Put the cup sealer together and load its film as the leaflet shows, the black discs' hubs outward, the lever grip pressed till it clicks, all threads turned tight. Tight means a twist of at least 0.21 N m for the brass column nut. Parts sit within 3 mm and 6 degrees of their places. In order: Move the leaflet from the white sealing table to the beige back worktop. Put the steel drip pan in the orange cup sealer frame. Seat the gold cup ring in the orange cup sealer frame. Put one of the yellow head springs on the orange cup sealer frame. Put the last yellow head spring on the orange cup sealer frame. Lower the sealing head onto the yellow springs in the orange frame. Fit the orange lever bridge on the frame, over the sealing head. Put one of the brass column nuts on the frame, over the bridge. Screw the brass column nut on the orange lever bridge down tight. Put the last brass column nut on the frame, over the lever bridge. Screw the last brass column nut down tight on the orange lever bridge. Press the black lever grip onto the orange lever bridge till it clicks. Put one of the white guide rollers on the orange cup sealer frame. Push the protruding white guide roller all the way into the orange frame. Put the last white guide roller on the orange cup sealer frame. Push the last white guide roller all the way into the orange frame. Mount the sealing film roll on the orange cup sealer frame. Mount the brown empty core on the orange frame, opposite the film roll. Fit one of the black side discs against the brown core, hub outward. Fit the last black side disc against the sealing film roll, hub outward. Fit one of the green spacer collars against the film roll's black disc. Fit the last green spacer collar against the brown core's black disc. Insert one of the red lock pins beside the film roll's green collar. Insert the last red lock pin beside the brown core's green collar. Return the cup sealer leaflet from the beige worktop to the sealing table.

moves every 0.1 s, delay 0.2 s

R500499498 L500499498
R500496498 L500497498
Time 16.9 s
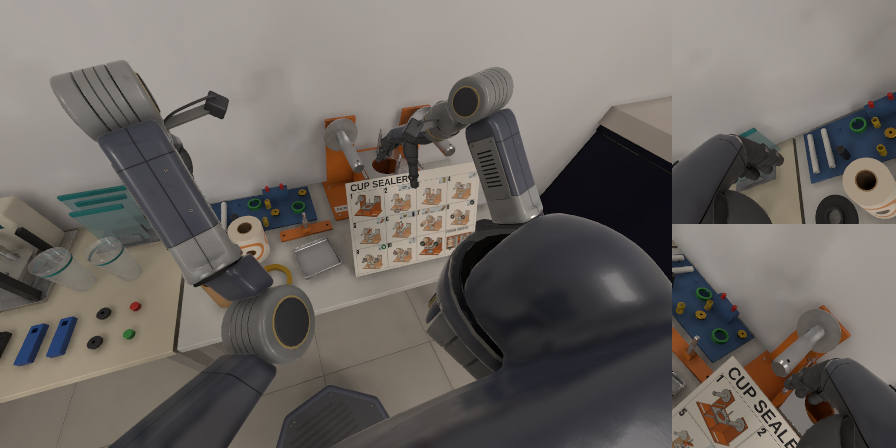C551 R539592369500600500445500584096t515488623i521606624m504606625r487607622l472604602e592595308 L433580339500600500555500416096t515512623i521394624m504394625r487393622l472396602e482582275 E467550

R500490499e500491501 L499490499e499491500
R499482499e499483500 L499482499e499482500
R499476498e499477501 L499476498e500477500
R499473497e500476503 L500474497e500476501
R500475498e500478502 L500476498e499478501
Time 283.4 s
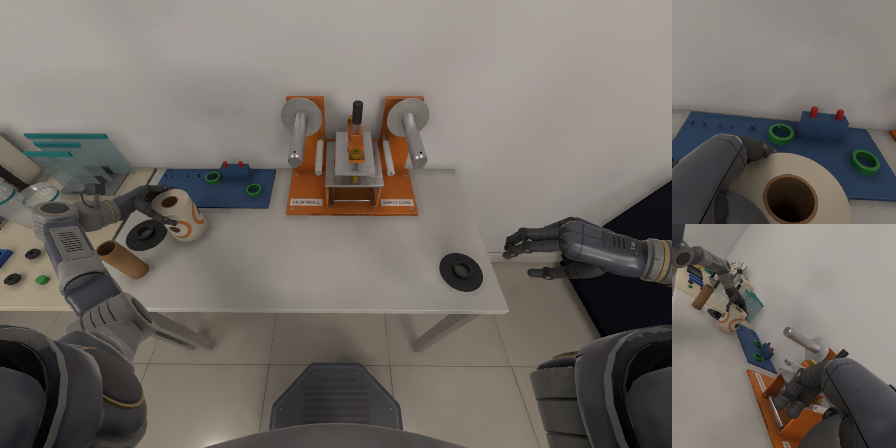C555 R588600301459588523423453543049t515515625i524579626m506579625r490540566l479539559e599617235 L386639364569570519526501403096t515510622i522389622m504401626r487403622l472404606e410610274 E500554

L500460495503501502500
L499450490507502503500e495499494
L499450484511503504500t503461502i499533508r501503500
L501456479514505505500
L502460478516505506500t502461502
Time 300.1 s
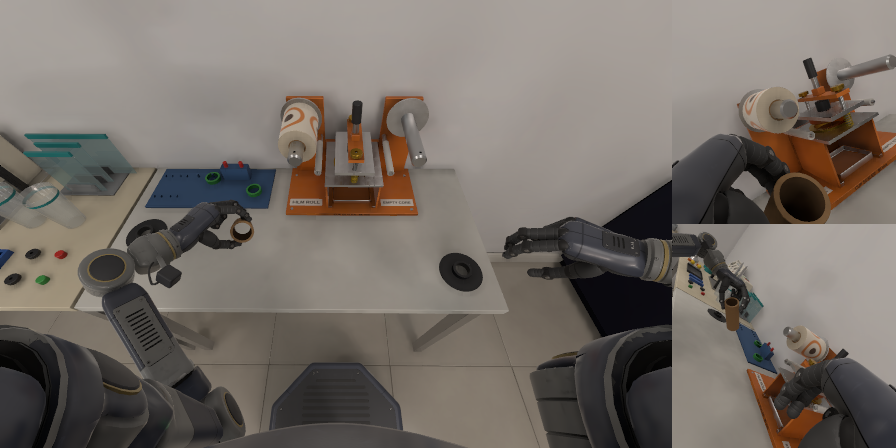C555 R588600302459588523423453543049t515515625i524579626m506579625r490540566l479539559e599617235 L454616330548580535468554422043t516485624i524427625m507427625r490457556l478459551e453631239 E500554

L554491501509512511500
L554492501510512511500
L554492501510511511500
L554491501509511511500
L554491501509511510500e474499527
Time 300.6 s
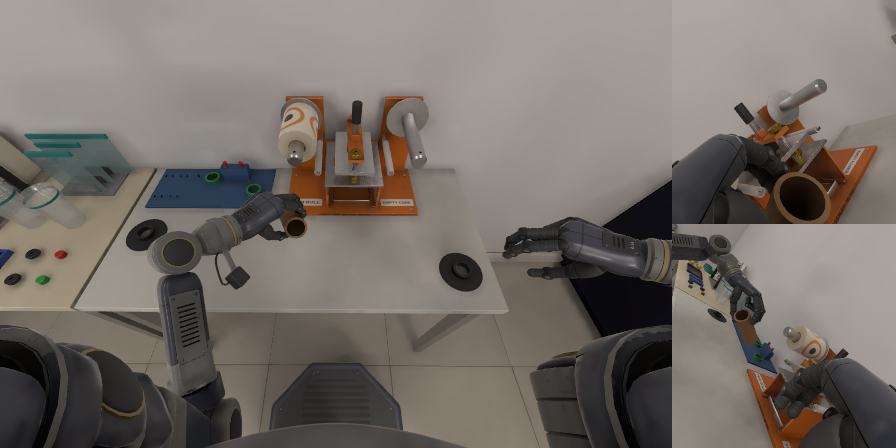C555 R588600302459588523423453543049t515515625i524579626m506579625r490540566l479539559e599617235 L485611332538583540440555442043t516485624i524427625m507427625r490457556l478459551e450631239 E500554

L554492501509511510500e471496537
L553492502509511511500e475491548
L554492502509512511500e483486557
L554492502509511511500e493481560
L554492502509511511500e504477560
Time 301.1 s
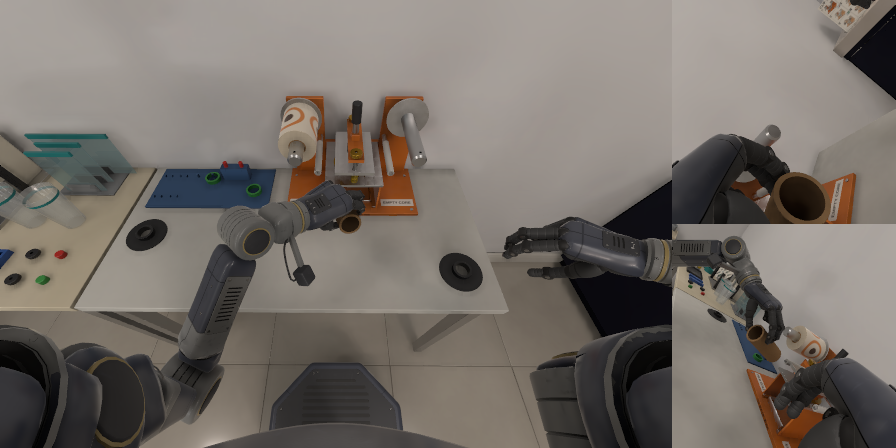C555 R588600302459588523423453543049t515515625i524579626m506579625r490540566l479539559e599617235 L515607334529584546419547466043t517485624i524427625m507427625r490457556l478459551e437627262 E500554

L554491502509511510500e514473558
L554491502509511510500t500477496
L553491503509511510500
L549491506509510510500
L532494514506507506500
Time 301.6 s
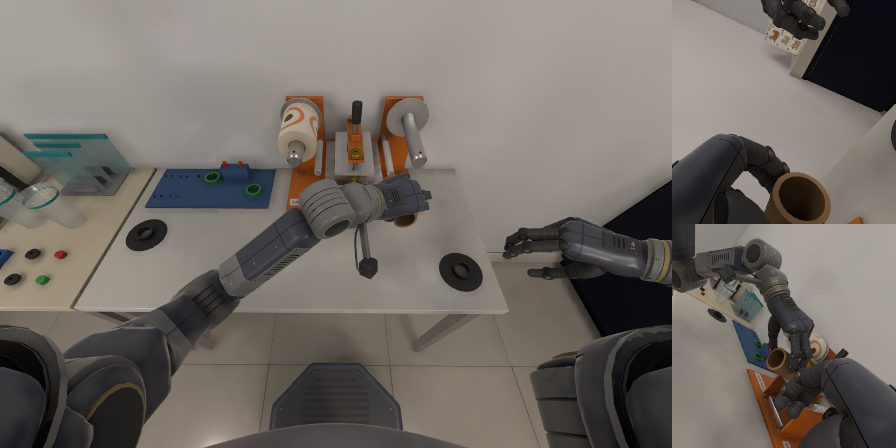C555 R588600301459588523423453543049t515515625i524579626m506579625r490540566l479539559e598617235 L545603335522581554405532492043t516485625i524427625m507427625r490457556l478459551e446611292 E500554

L514496520503503502500
L502497515
L498498506
hold
L498499500500500500500
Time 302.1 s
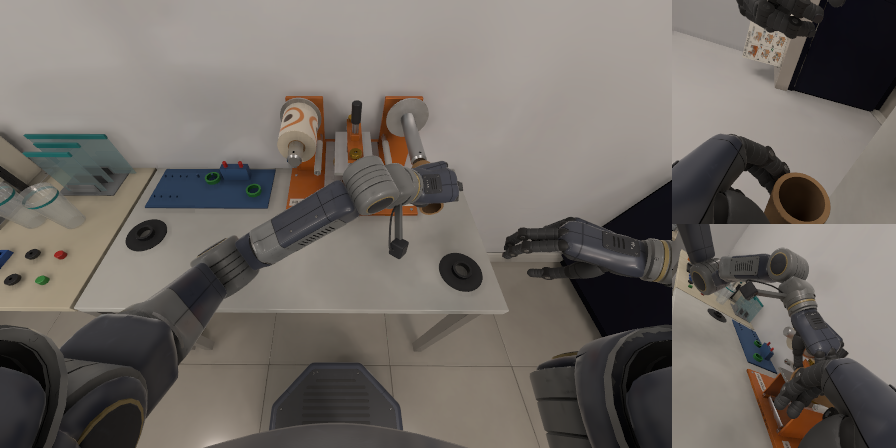C555 R587600301459588523423453543049t515515625i524579626m506579625r490540566l479539559e598617235 L555601342521579558403526500043t516485625i524427625m507427625r490457556l478459551e452604300 E500554

hold
hold
hold
hold
L498500499
hold
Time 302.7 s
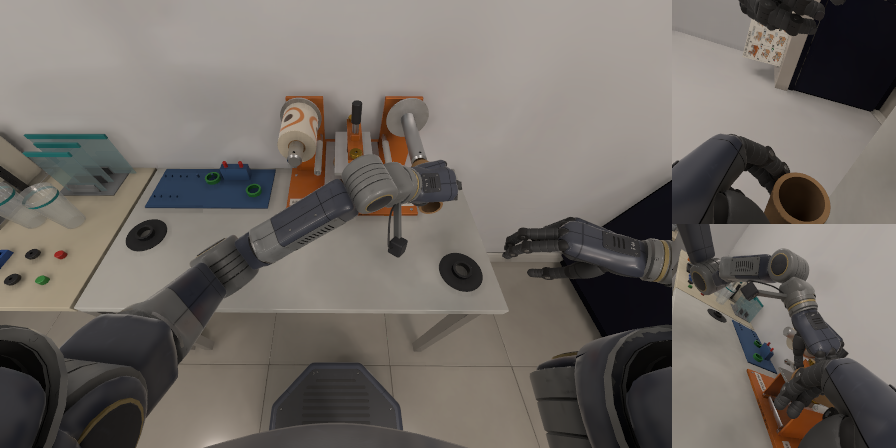C555 R588600301459588523423453543049t515515625i524579626m506579625r490540566l479539559e598617235 L554601342521579558403526500043t516485625i524427625m507427625r490457556l478459551e452604300 E500554

hold
L499499498
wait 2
L500499504503498500500
L501499509506497500500
L500499509505498500500
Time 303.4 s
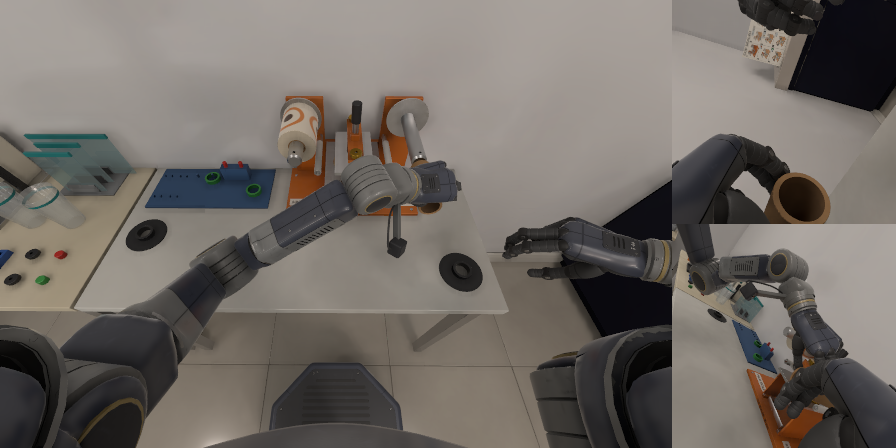C555 R588600301459588523423453543049t515515625i524579626m506579625r490540566l479539559e598617235 L554601343520578559403526499043t516485625i524427625m507427625r490457556l478459551e452604300 E500554

L499499510
L499498516
L499499524
L499499532
L499499538
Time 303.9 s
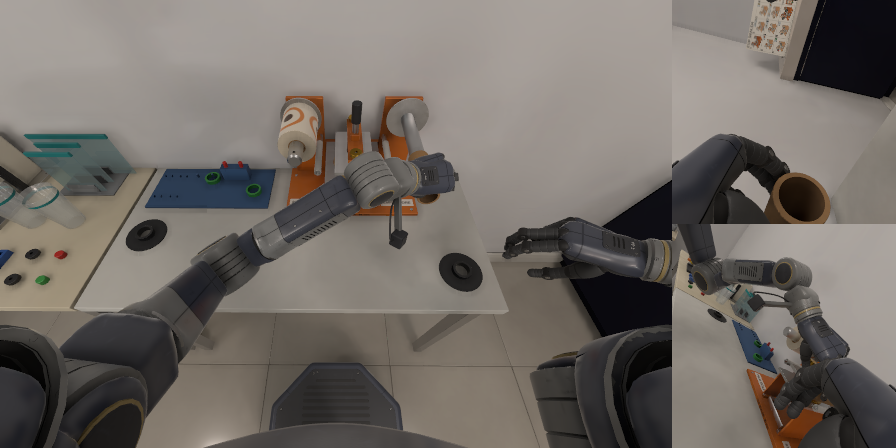C555 R588600301459588523423453543049t515515625i524579626m506579625r490540566l479539559e598617235 L554601352519576563403526498043t516485625i524427625m507427625r490457556l478459551e453602301 E500554

L500499541
L499498542
L499498541
L499499541e510478511
L499499538
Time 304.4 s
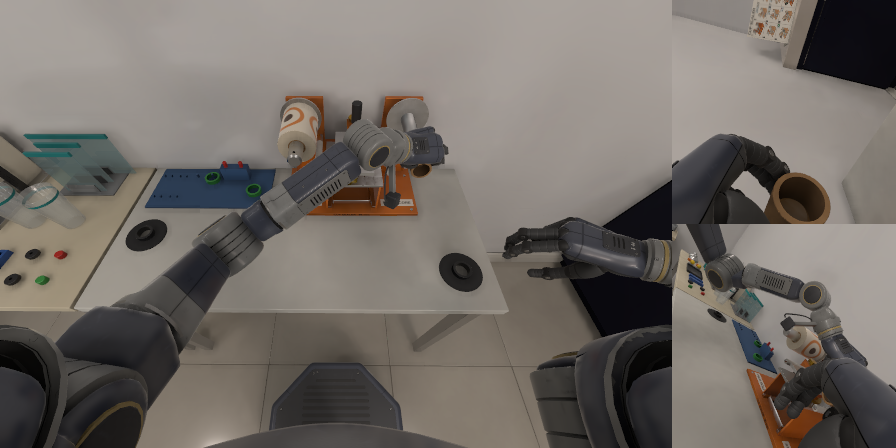C555 R588600301459588523423453543049t515515625i524579626m506579625r490540566l479539559e598617235 L554601375519576562403525498043t516485625i524427625m507427625r490457556l478459551e456592307 E500554

L499498534
L499498524
L499498515
L499499506
hold
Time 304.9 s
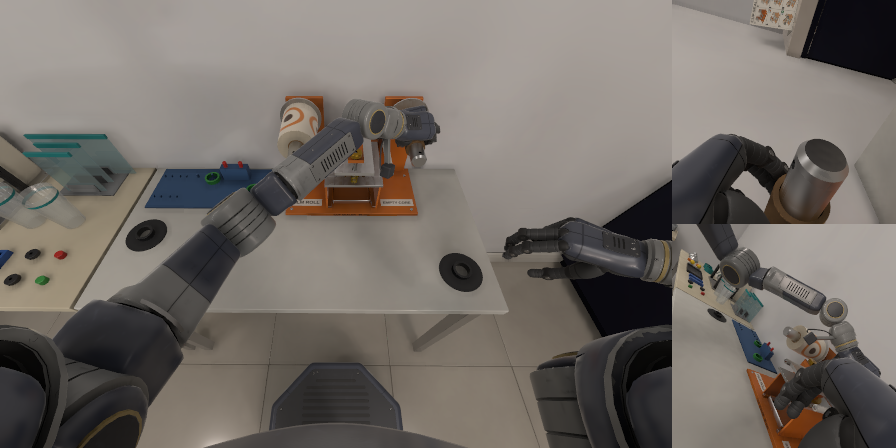C555 R588600301459588523423453543049t515515625i524579626m506579625r490540566l479539559e598617235 L554601391519576562403526499043t516485625i524427625m507427625r490457556l478459551e462584310 E500554

hold
hold
Rt500492500i500508500m500508500 Lt501488498i499506499m500506498
R499500499t500490500i500510500m500510500 L499499498t500501500i500501500m500501500
Lt500501500i500498500m500499500
R499500499 L498499497t500502500i500497500m500497500
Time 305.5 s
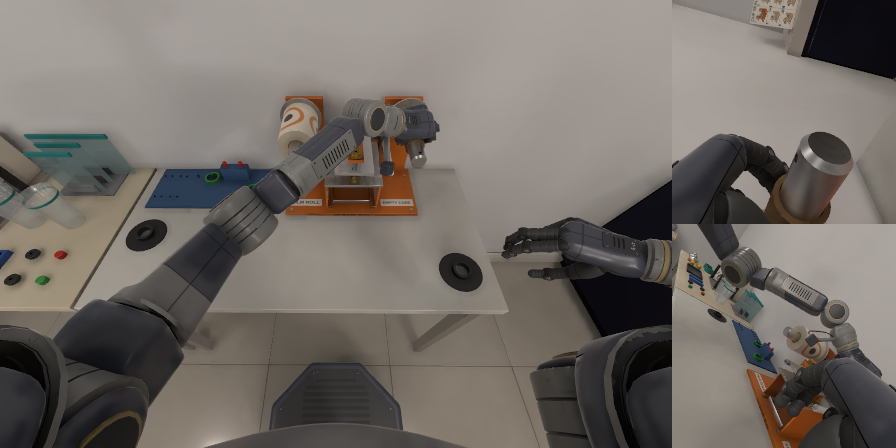C555 R587600301459588523423453543062t515509625i524585626m506585625r490540566l479539559e598617235 L554601392519575563403526499044t516486625i524427625m507426625r490457556l478459551e463583311 E500554

L498499496t500502500i500496500m500496500
R499499499 L499499495t500506500i500491500m500491500r500501502l500501502
L499498490t499505500i500491500m500491500r500503503l500501504
L498496482t499502500r500502506l500501503
L497494471r500501504l501501505
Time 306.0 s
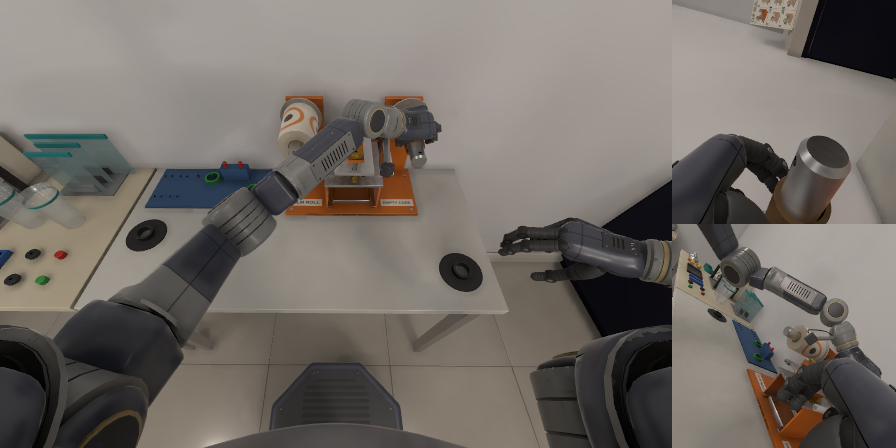C555 R588600301459588523423453543069t515505625i524588626m506589625r490540566l479539559e598617235 L554601390519575563403526499060t516492625i524417626m507417626r490459558l478459553e462585310 E500554

L496493461m499499500
L493492457499499500500r500500502l501501504
L487490459498499499500r500500502l500500502e480514494
L472486469497498497500r500500502
L457484480495496497500r500500502
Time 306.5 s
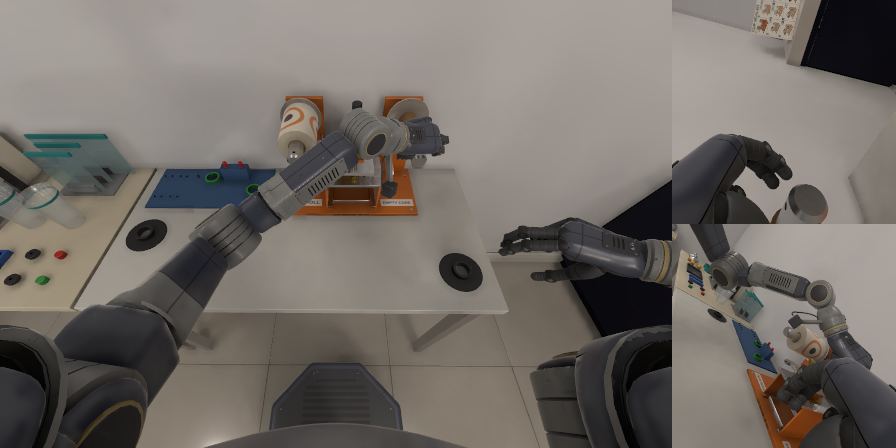C555 R588600301459588523423453543069t515505625i524588626m506589625r490540566l479539559e598617235 L552598372519576563404526498062t515492625i524415625m506414626r490460563l479461559e455591308 E500554

L450482485494496496500r500500502
L449482486494496496500
L449482486494496496500
L450482485494496496500
L450482485494496496500e472503488
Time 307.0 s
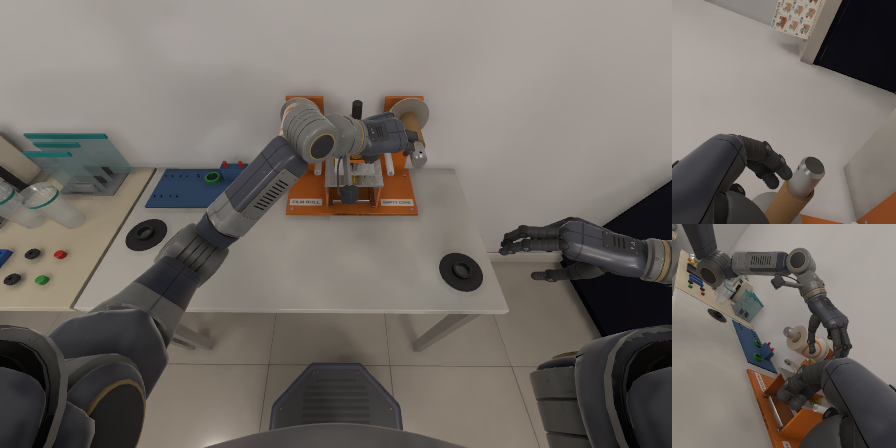C555 R588600301459588523423453543069t515505625i524588626m506589625r490540566l479539559e598617235 L529589362521579557406533489062t515492625i524415625m506414626r490460566l478461559e439599302 E500554

L450483486494496496500e472502487
L449483486495496496500
L449485486494496496500
L448489485494496496500
L448492485494496496500
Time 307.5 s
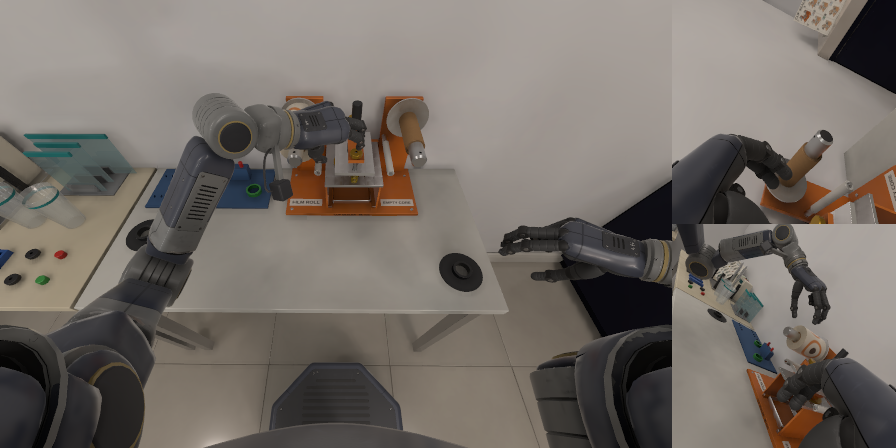C555 R588600301459588523423453543069t515505625i524588626m506589625r490540566l479539559e598617235 L499579353524583551411540477062t515492625i524415625m506414626r490460566l478461559e422603292 E500554

L447497485494496496500
R499501500500501499500 L447503485494496496500
R500508505497502497500 L448508485494496496500e486513470
R501518512495503495500 L449512486494496496500e489513469
R503529521492505492500 L449515486494496496500
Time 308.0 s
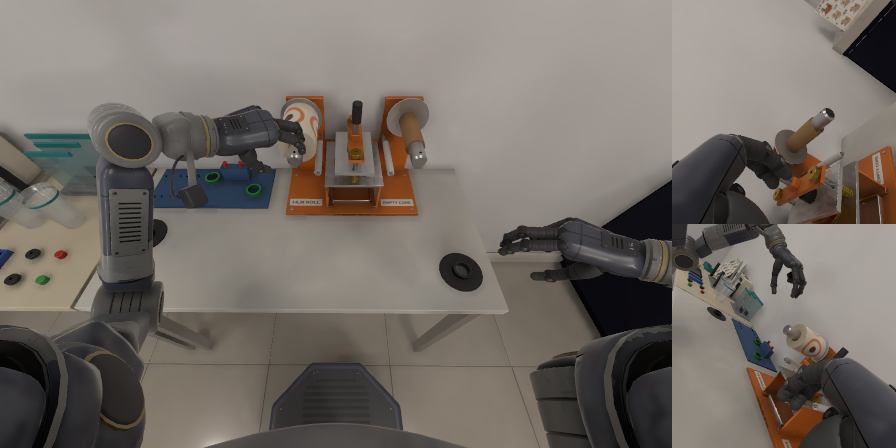C555 R588602303461589522423455545069t515505625i524588626m506589625r490540566l479539559e598617235 L471579344527586544417544465062t515492625i524415625m506414626r490460566l478461559e413609278 E500554

R503538527490507490500 L450518486494496496500
R504542529489508489500 L451518486494496496500
R504543529489509488500e502499508 L451518486494497496500
R504543529489509488500 L450518486495497496500
R504543528490508488500 L450517486495496496500
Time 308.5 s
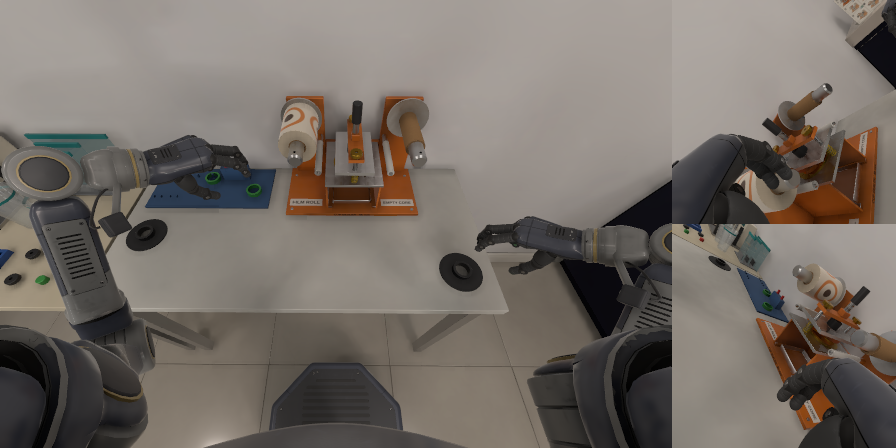C555 R591623317480598508424479561069t515505625i524588626m506589625r490540566l479539559e598618239 L445589336531588537424546454062t515492625i524415625m506414626r490460566l478461559e412616262 E500554

R503544522492506490500 L452517486494496496500
R502543516494505493500 L454517486494496496500
R501536508 L463513488496497497500e493498489
R500527502 L474509491497498498500
R501514499 L486504495
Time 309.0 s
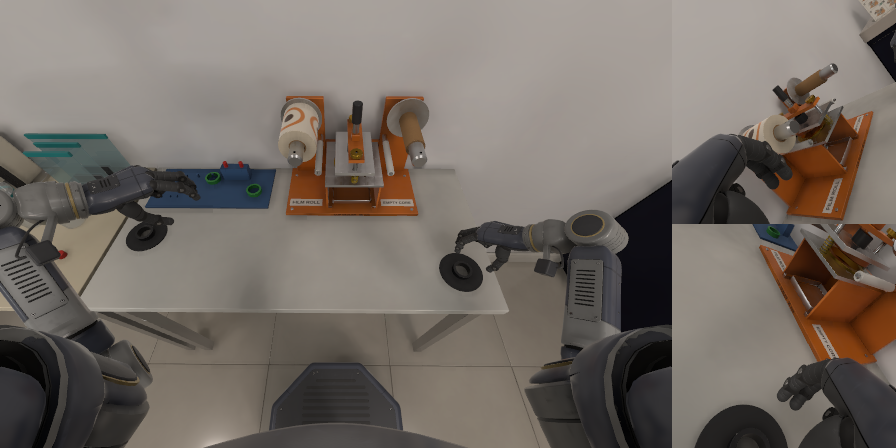C555 R593646327495600495429500570069t515505625i524588626m506589625r490540566l479539559e597619244 L420598329536588531432548445062t515492625i524415625m506414626r490460566l478461559e411618254 E500554

R501504499 L496501498
hold
hold
hold
hold
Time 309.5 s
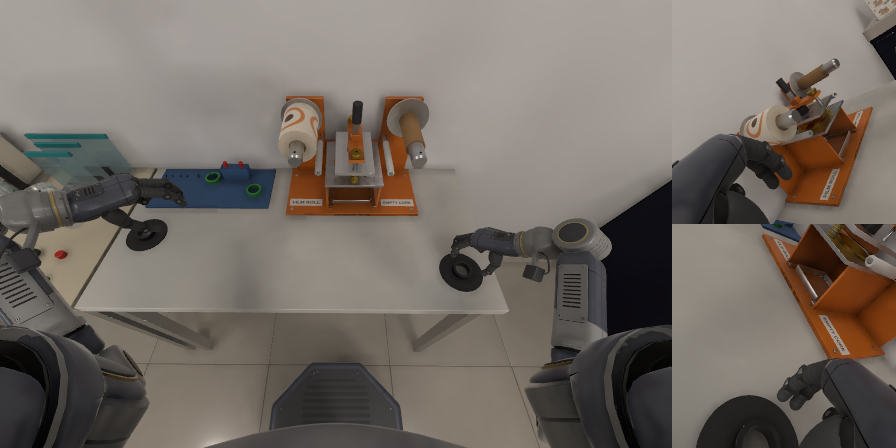C555 R593650327495600495429500570069t515505625i524588626m506589625r490540566l479539559e595620244 L416600328536588530432547444062t515492625i524415625m506414626r490460566l478461559e410617254 E500554

L501500499
hold
L501499500
R501499499
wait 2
R500506499t500504500i500496500m500495500
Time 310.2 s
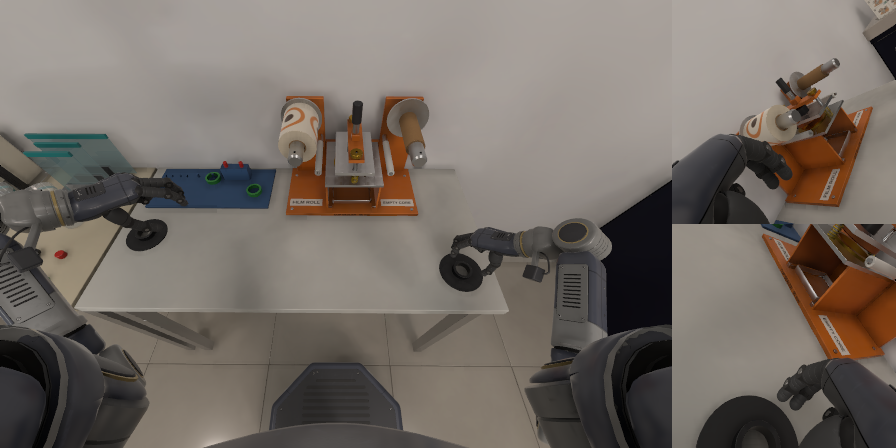C555 R593650327495600495429500570069t515505625i524588626m506589625r490540566l479539559e595620244 L417600328536588530432547444062t515492625i524415625m506414626r490460566l478461559e410617254 E500554

R500512499
R500515499t500504500i500496500m500495500e498501498
R500515499t500504500i500496500m500495500
R500514499i500496500m500495500
R500512499t500504500i500495500m500495500
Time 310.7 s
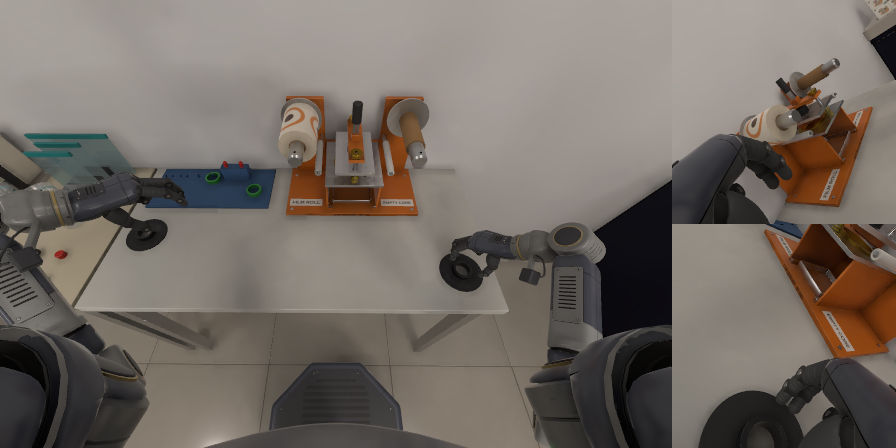C555 R593654327495600495429500570061t515509625i524584626m506584625r490540566l479539559e594620243 L417600328536588530432547444062t515492625i524415625m506414626r490460566l478461559e410617254 E500554

R500509499t500504500i500495500m500495500
R500506499t500504500i500495500m500495500
Rt500504500i500495500m500501500
Rt500500499i500499500m500499500
Rt501508499i500496499m500496499r500500499l500500499
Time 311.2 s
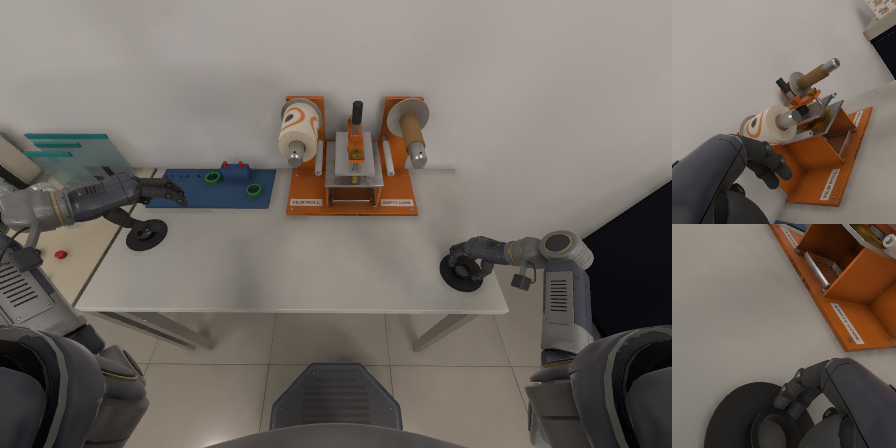C555 R593660327495600495429499570048t515514625i524577626m506576625r490540566l479539559e592622242 L417600328536588530432547444062t515492625i524415625m506414626r490460566l478461559e410617254 E500554

Rt501517498i499492499m500491498r500500497l500500497
Rt501522496i499489498m500490497
Rr500500497l501500497
Rt501522496i499488498m500488497r500500497
Rl501501498
R500498499t502522496r500500497l500500498
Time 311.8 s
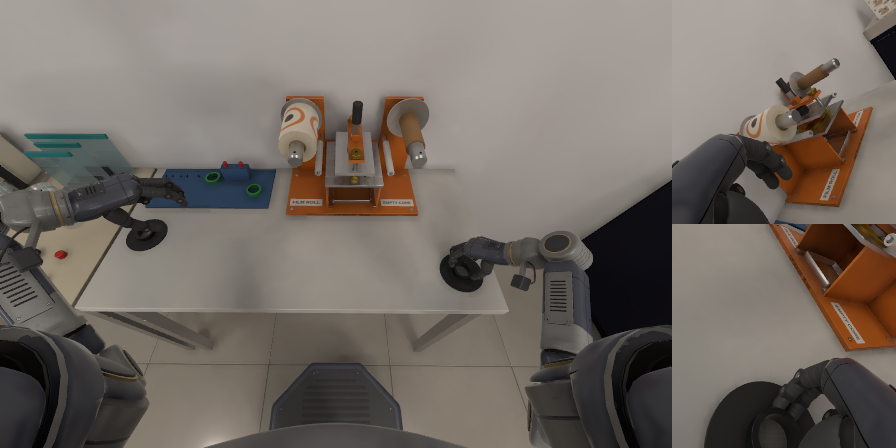C555 R593660327495600495429500570045t515516624i524576625m506575625r490540562l479539556e592622242 L417600328536588530432547444062t515492625i524415625m506414626r490460566l478461559e410617254 E500554

R500488499
R500476500r500501497l500500498
R496467502504499498500
R491463504510498497500
R487469505514496497500r499501499l500501499 L500500498
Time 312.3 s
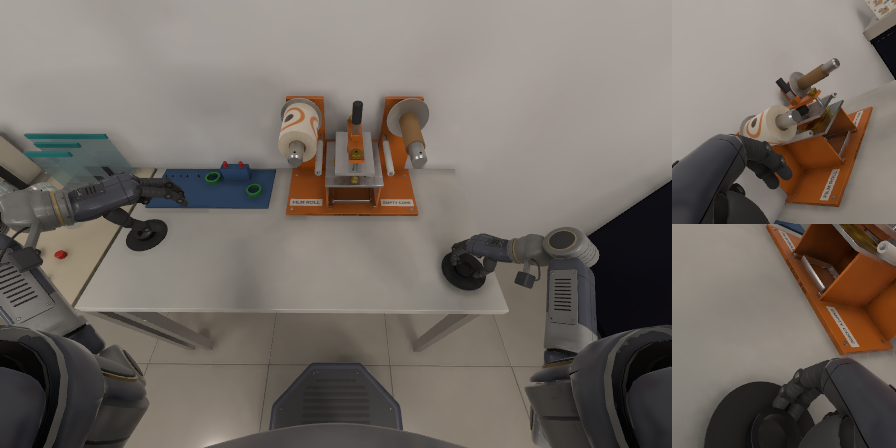C555 R593653327495600496429499570045t515516624i524575625m506575625r490540558l479540553e594621243 L417600328536588530432547444062t515492625i524415625m506414626r490460566l478461559e410617254 E500554

R485477507516495496500e490506493
R485481508516496495500
R485482508517496496500r500502499l500501499
R485483508517495496500
R485483508517495495500
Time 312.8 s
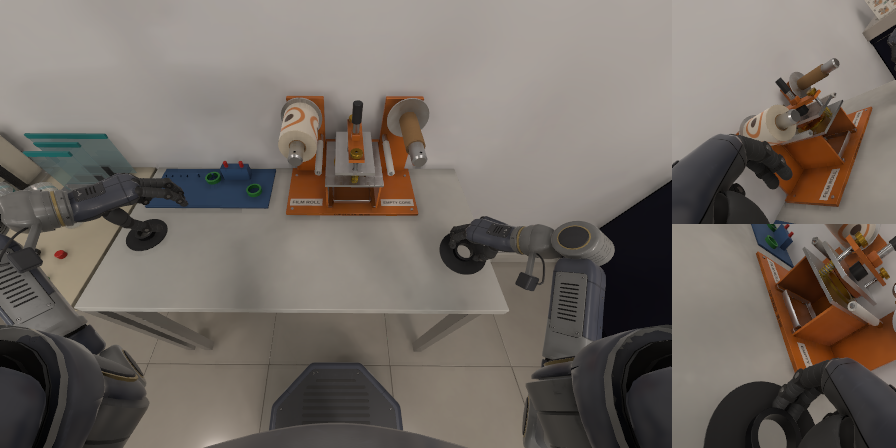C555 R586639332503597524423487563045t515516624i524575625m506575625r490541557l478541552e587624239 L417600328536588530432547444062t515492625i524415625m506414626r490460566l478461559e410617254 E500554

R485483508517495495500
R485484508517495496500e471509501
R486484508517496496500
R485484508517496495500
R486484508517495495500e472505502
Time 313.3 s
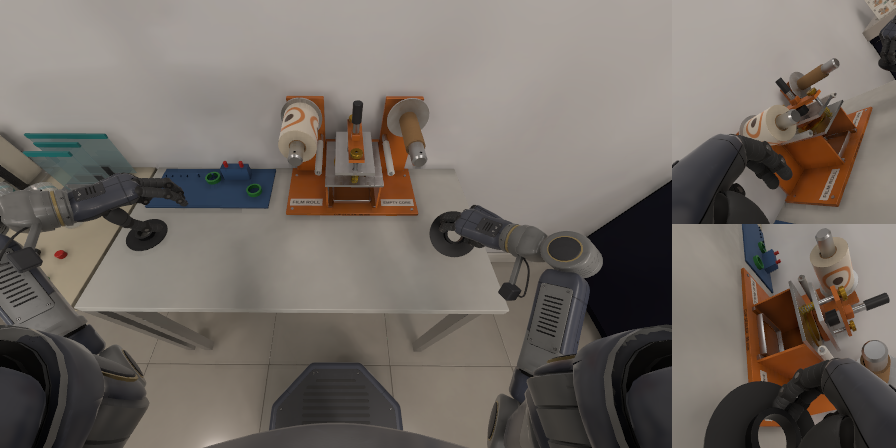C555 R577629339507584554417475549045t515516624i524575625m506575625r490543556l478542551e573629239 L417600328536588530432547444062t515492625i524415625m506414626r490460566l478461559e410617254 E500554

R486484508517495496500
R486484508517495496500
R486484508517495495500
R486485509517496495500
R486485509518496496500
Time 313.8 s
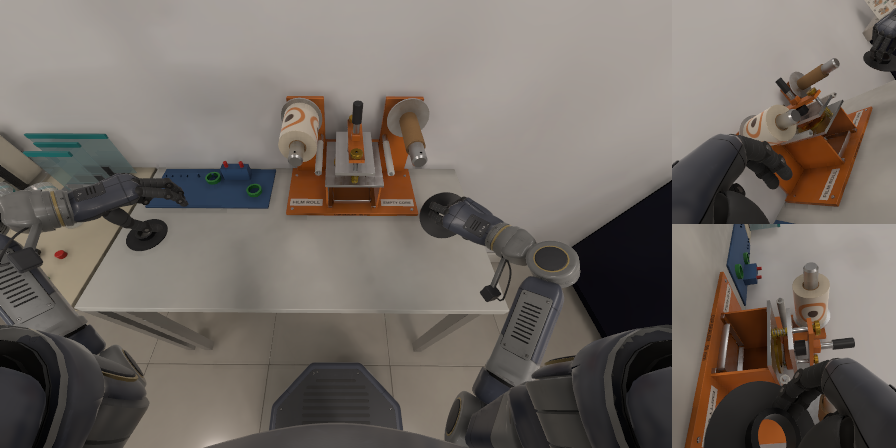C555 R570620344507561579410469532045t515516624i524575625m506575625r490543556l478542551e560630239 L417600328536588530432547444062t515492625i524415625m506414626r490460566l478461559e410617254 E500554

R486484509518495496500
R486484509517495496500
R486485509517495495500
R487485510517495495500
R488485514517496496500
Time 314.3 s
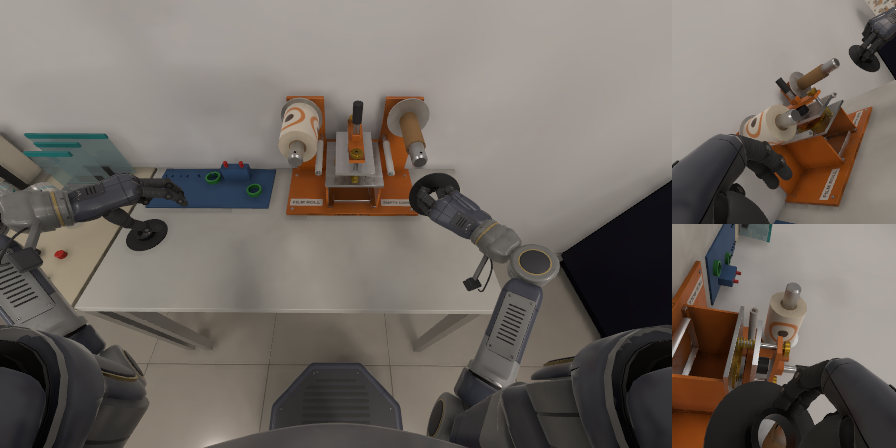C555 R561610351503532595406469514045t516516624i524575625m506575625r490543556l478542551e555630239 L417600328536588530432547444062t515492625i524415625m506414626r490460566l478461559e410617254 E500554

R489487519515496496500
R493492522510497497500
R498496521e538495510
R500498512
R501499503
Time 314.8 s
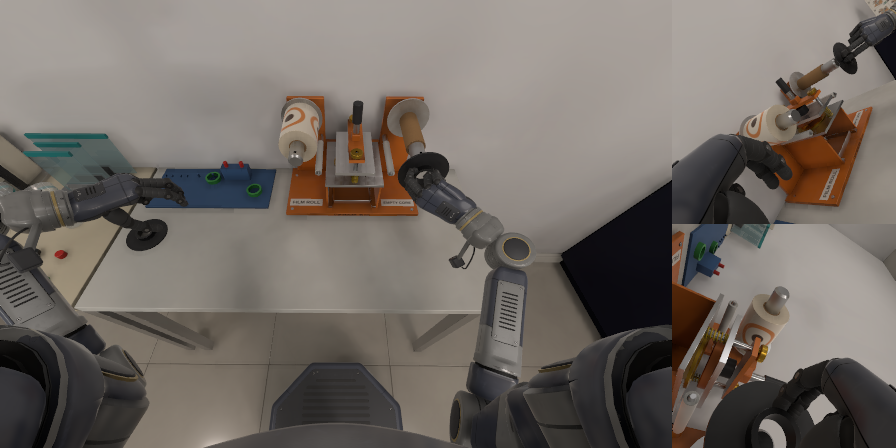C555 R555603361498508600403474500045t516516624i524575625m506575625r490543556l478542551e571629242 L417600328536588530432547444062t515492625i524415625m506414626r490460566l478461559e410617254 E500554

hold
R500499498501500500500
hold
hold
hold
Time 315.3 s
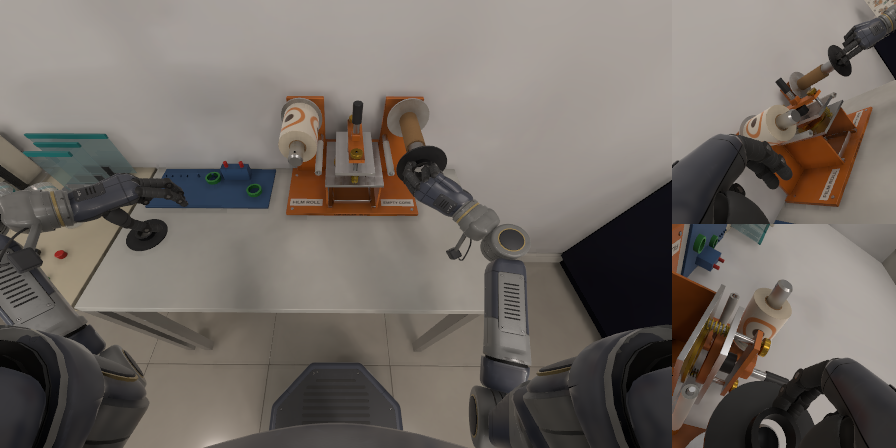C555 R555603363498507600403474500045t516516624i524575625m506575625r490543556l478542551e572629242 L417600328536588530432547444062t515492625i524415625m506414626r490460566l478461559e410617254 E500554

R500500499
R500500501
R500499506501500500500
R500498509
R501499509
R501499509
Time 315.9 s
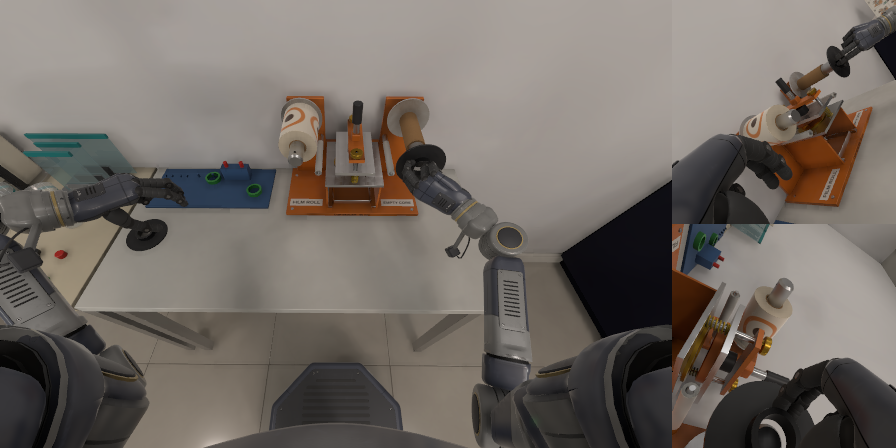C555 R555603366498506600403474500045t516516624i524575625m506575625r490543556l478542551e575628244 L417600328536588530432547444062t515492625i524415625m506414626r490460566l478461559e410617254 E500554

R500499511
R500499513
R501499515
R501500515
R500500515
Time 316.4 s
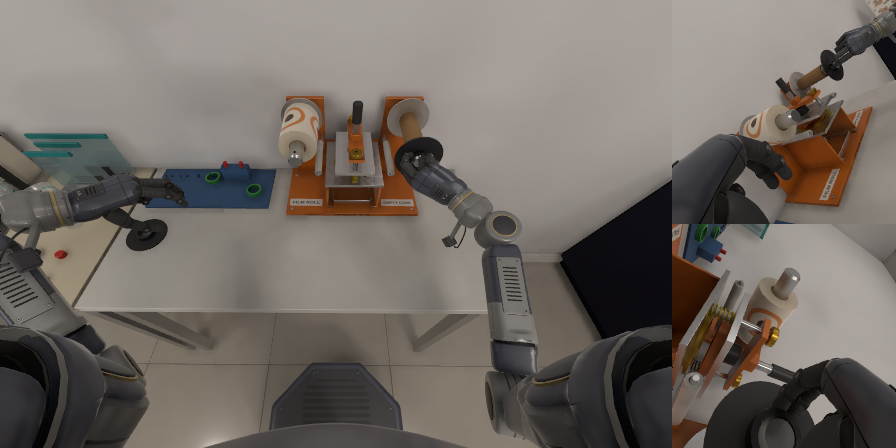C555 R555602373498506600403474500045t516516624i524575625m506575625r490543556l478542551e582626250 L417600328536588530432547444062t515492625i524415625m506414626r490460566l478461559e410617254 E500554

R500499514
R500499512
R501499507e507496508
R501499502e505498503
hold
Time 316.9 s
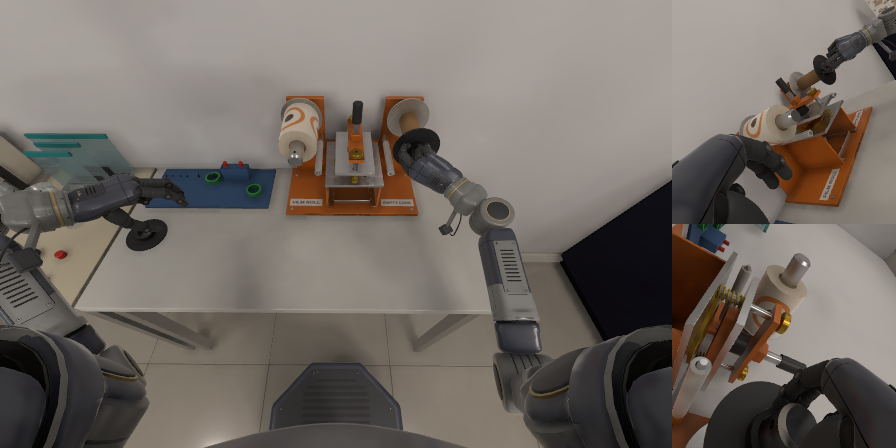C555 R555602380498506600403474500045t516516624i524575625m506575625r490543556l478542551e585624256 L417600328536588530432547444062t515492625i524415625m506414626r490460566l478461559e410617254 E500554

hold
hold
Rt500512498i499494499m500495499 L494503503498493500500t500503500i500496500m500497500
R501500499t499500500i500499500m500499500 L487508505497487499500
R501500498t500499500i500502500m500501500 L484510506496484498500
Rt500498500i500503500m500503500 L483510507495483498500
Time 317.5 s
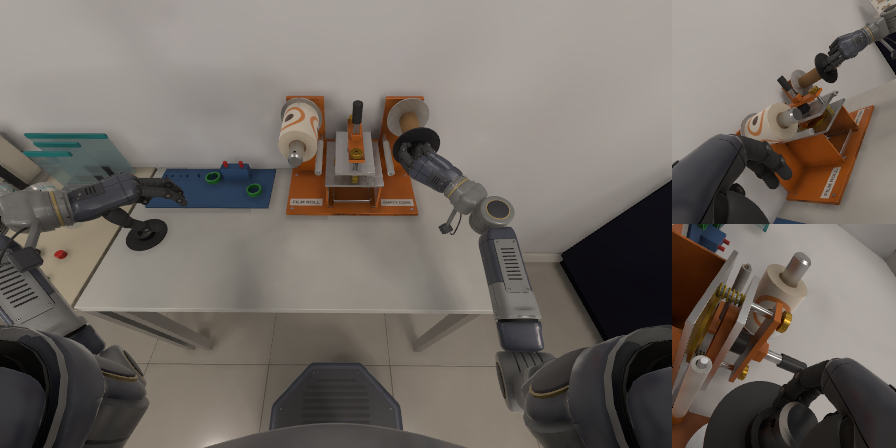C555 R555602381498506600403474500045t516515624i524576625m506575625r490543556l478542551e586623257 L415601329534589531437546438065t515493625i524413626m506413626r490460566l478461559e411618253 E500554

R500499497t500497500i500504500m500504500 L483510507495482499500
R500499495t500494500i500507500m500508500r500499502l500499501 L483510507496482499500
R500500490t500496500r500498504l501497503 L484510507496482499500
R500500482t500498500i499503500m500504500r500499503l501498505 L484510507496483499500
R501499470i499501500r500499506 L483510507496483499500
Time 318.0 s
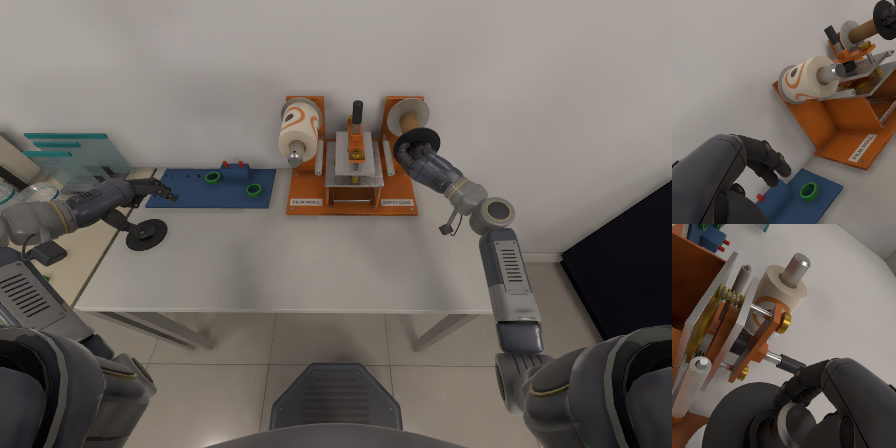C555 R555602379498506600403474500058t515509624i525582626m506582625r490542557l478541552e585624254 L405607333527590533462542417068t515495625i524411625m506412626r490460566l478461559e415621251 E500554

R502499461498500501500l500500502 L483510507496482498500
R507498465493500504500t500501500r500499505l500500502e479507476 L483509507496482498500
R513496473487501507500r500500502e493502485 L483510507495483499500
R517496478484500508500r500500502l501500502 L484510508495483499500
R518497482483500509500 L484510509496482499500
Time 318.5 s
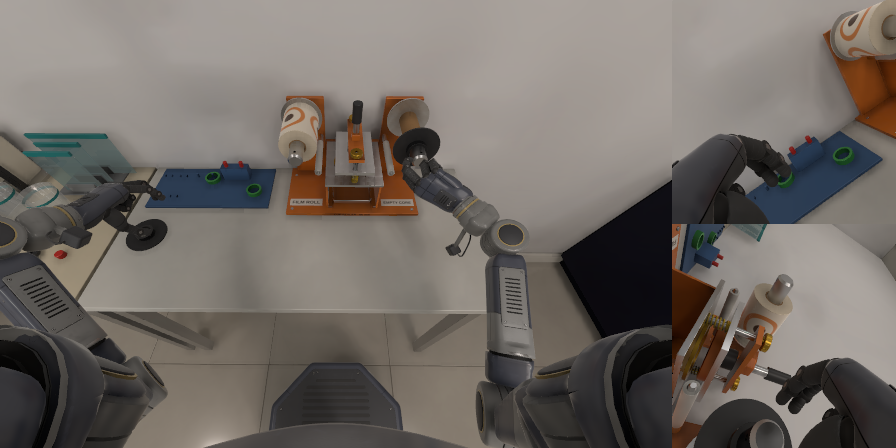C555 R556602364498510599404472501061t515509624i524584625m506584625r490540564l478539557e575628244 L396612337520592533491536407068t515495625i524411625m506412626r490460566l478461559e418622250 E500554

R518496483483500509500l500500502 L484510508496482499500
R518496483484500509500 L484510507496483499500
R517496483484500509500l500500501 L483510507495483499500
R517496483483501508500 L483510508495482499500e497498503
R518496483483501508500 L483510508496482499500
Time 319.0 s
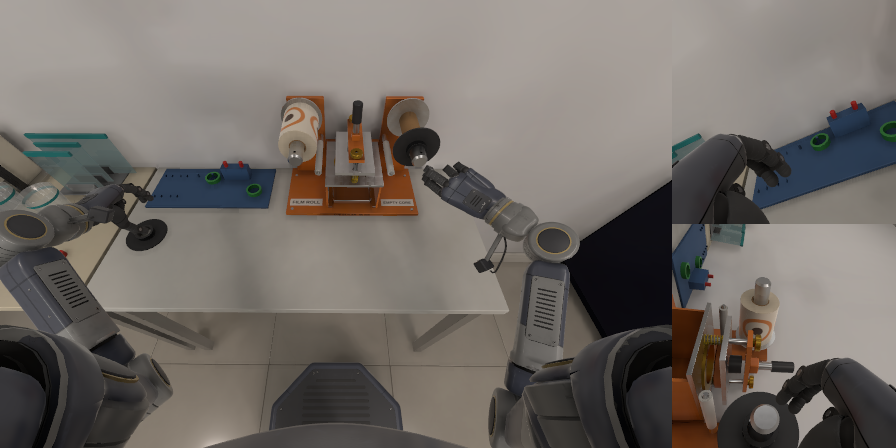C555 R566601353494542590410458514060t515509624i524584625m506584625r490540566l478539559e582626241 L385619342512595530526526407068t515495625i524411625m506412626r490460566l478461559e420623252 E500554

R518497484484500509500 L482510508496483499500
R517497484484500509500 L483510508495483499500
R518496484484500509500e526486498 L483510508495482499500
R518496484484500509500e526485497 L483510508496483499500
R518497484483501508500 L483510508496483498500
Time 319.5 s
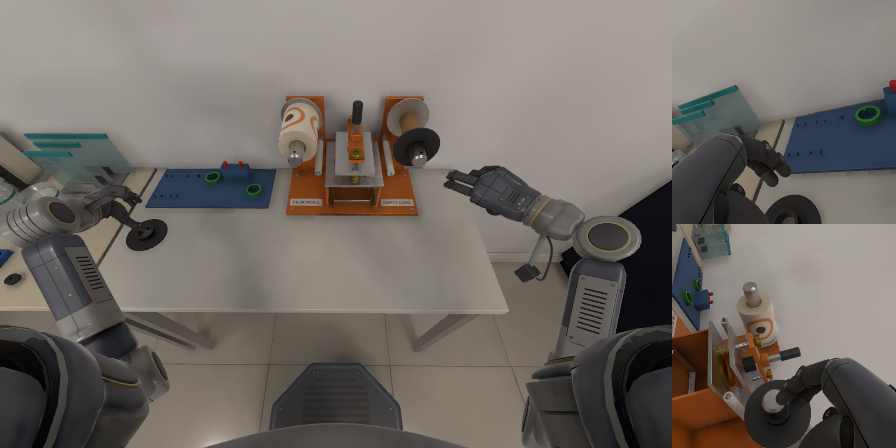C555 R576601344486567573418451529060t515509624i524584625m506584625r490540566l478539560e594620240 L375625347506597523556516419068t515495625i524411625m506412626r490460566l478461559e417621256 E500554

R518497484483501508500 L483510508496482498500
R518498484484500509500 L483510508495482499500
R518498484484500509500 L482510508495483499500
R517498485484500508500 L482510508495483499500
R516498486485500508500 L483512508496483499500
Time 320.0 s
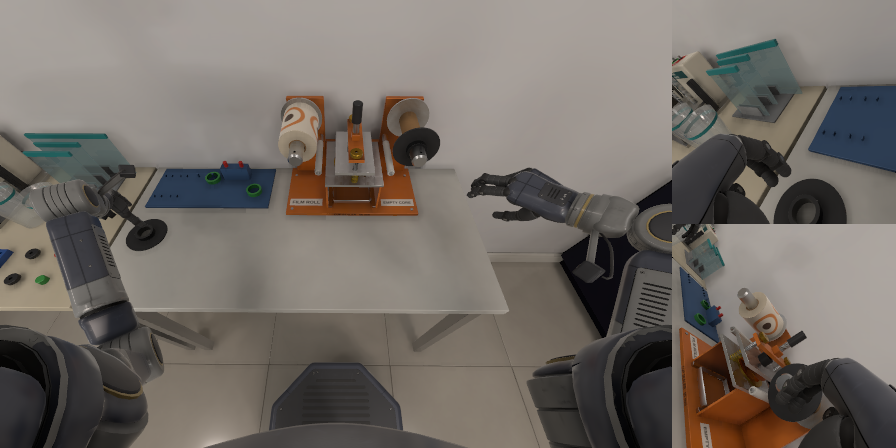C555 R585600334474583549427450546060t515509624i524584625m506584625r490540566l478539560e605612239 L365631352503599516581507441068t515495625i524411625m506412626r490460566l478461559e414617265 E500554

R514498487487500507500 L483514508496483499500
R508498492492500504500 L484521507496484499500
R502499497e505495498 L486527506496486499500
L491528503498491499500
L496524500
